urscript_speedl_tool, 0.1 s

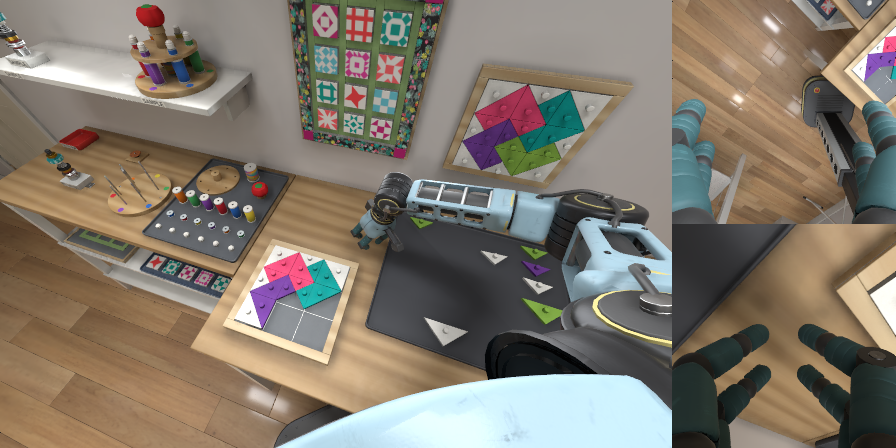R 93 612 427, -12 98 19, -88 -1 -48, 21, tips 19 -18 131, 19 18 131, -19 19 131, -19 -19 131. L -515 133 174, 0 100 0, 93 0 36, 112, tips 19 66 131, 19 -66 131, -19 -66 131, -19 66 131. Base. Head -21 52. Camera 685, 0 79 61, 100 0 0

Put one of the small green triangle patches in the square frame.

speedl(in_tool([-0.048, -0.214, 0.012, 0.14, 0.10, 0.70]), a=5) # right
rq_move(208) # right
set_thumb([0.000, 0.000, 0.000]) # right
set_index([0.000, 0.000, 0.000]) # right
set_middle([0.000, 0.000, 0.000]) # right
set_ring([0.000, 0.000, 0.000]) # right
speedl(in_tool([0.000, 0.000, 0.000, 0.00, 0.00, 0.00]), a=5) # left
rq_move(0) # left
set_thumb([0.000, 0.000, 0.000]) # left
set_index([0.000, 0.000, 0.000]) # left
set_middle([0.000, 0.000, 0.000]) # left
set_ring([0.000, 0.000, 0.000]) # left
set_base([0.000, 0.000, 0.00])
set_head([0.00, 0.00])
